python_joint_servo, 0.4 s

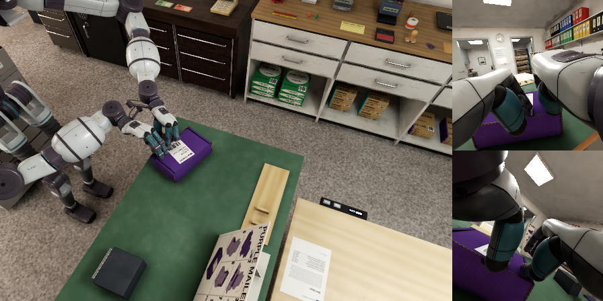R joints 45 17 -66 99 -45 -88 82, 718 11 937, 67 -26 -70, 65 -25 72, 31, tips 21 33 152, 30 84 155, 5 84 155. L joints 69 49 -90 102 -20 -21 118, 722 67 915, 32 -55 -78, -87 17 -47, 0, tips 30 -54 100, 26 -61 154, 8 -54 93. Torso joints 548. Base. Camera 1176 -538 1879, -19 56 -81, 94 35 3
right.servo_j([0.790, 0.297, -1.155, 1.732, -0.786, -1.544, 1.437])
right.gripper.move(0.031)
right.move_thumb(0.021, 0.033, 0.152)
right.move_index(0.030, 0.084, 0.155)
right.move_middle(0.005, 0.084, 0.155)
left.servo_j([1.213, 0.862, -1.567, 1.776, -0.350, -0.363, 2.051])
left.gripper.move(0.000)
left.move_thumb(0.030, -0.054, 0.100)
left.move_index(0.026, -0.061, 0.154)
left.move_middle(0.008, -0.054, 0.093)
torso.move(0.548)
base.move(0.000, 0.000, 0.000)

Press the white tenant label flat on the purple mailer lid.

right.servo_j([0.793, 0.343, -1.167, 1.760, -0.761, -1.456, 1.440])
right.gripper.move(0.048)
right.move_thumb(0.019, 0.016, 0.155)
left.servo_j([1.204, 0.881, -1.559, 1.780, -0.353, -0.346, 2.049])
left.move_thumb(0.030, -0.054, 0.099)
left.move_index(0.026, -0.058, 0.153)
left.move_middle(0.008, -0.055, 0.093)
torso.move(0.547)
base.move(0.000, 0.000, -0.001)
